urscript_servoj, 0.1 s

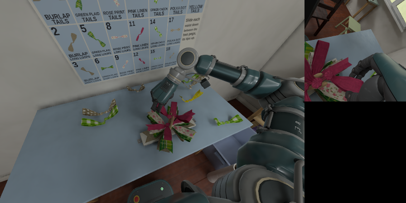R joints 85 68 -77 117 125 -77 -75, 396 -149 1032, 15 10 -98, -49 87 1, 24, tips 16 25 124, 24 63 126, 6 64 125, -10 43 56, -22 42 51. Torso joints 689. Base. Head -17 49. Camera 127 -28 1407, 63 -19 -75, -30 -96 0
servoj([1.4812, 1.1855, -1.3431, 2.0399, 2.1755, -1.3488, -1.3159])
rq_move(191)
set_thumb([0.016, 0.025, 0.124])
set_index([0.024, 0.063, 0.126])
set_middle([0.006, 0.064, 0.125])
set_ring([-0.010, 0.043, 0.056])
set_little([-0.022, 0.042, 0.051])
set_torso([0.689])
set_base([0.000, 0.000, 0.0000])
set_head([-0.3008, 0.8495])

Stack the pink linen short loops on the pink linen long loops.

servoj([1.4560, 1.1939, -1.3976, 2.0491, 2.1424, -1.2938, -1.3557])
rq_move(231)
set_thumb([0.019, 0.054, 0.114])
set_index([0.021, 0.046, 0.120])
set_middle([0.005, 0.052, 0.120])
set_ring([-0.010, 0.044, 0.056])
set_base([0.000, 0.000, -0.0003])
